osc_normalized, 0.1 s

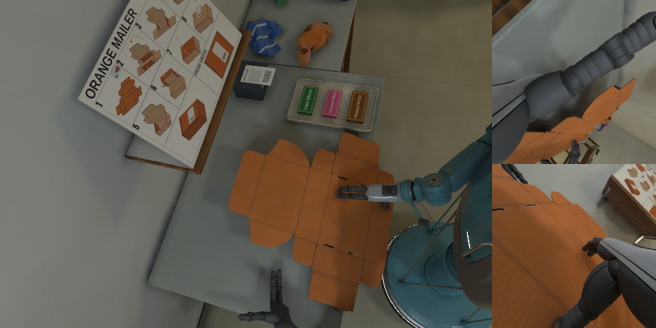R 391 -53 783, 46 6 -88, 88 10 47, 96, tips 15 -37 106, 21 130 107, 4 130 108. L 559 245 891, 8 -93 35, -41 29 87, 96, tips 122 -1 32, 23 -121 117, 4 -127 121. Base. Camera 437 335 1906, 28 -35 -89, -94 -28 -18

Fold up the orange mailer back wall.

[0.000, 0.000, 0.000, 0.000, 0.000, 0.000, -1.00, 0.000, 0.000, 0.000, 0.000, 0.000, 0.000, 0.000, 0.000, 0.000, 0.003, -0.105, -0.010, -0.008, -0.002, -0.031, -1.00, 0.000, 0.000, 0.000, 0.000, 0.000, 0.000, 0.000, 0.000, 0.000, 0.000, 0.000, 0.000]
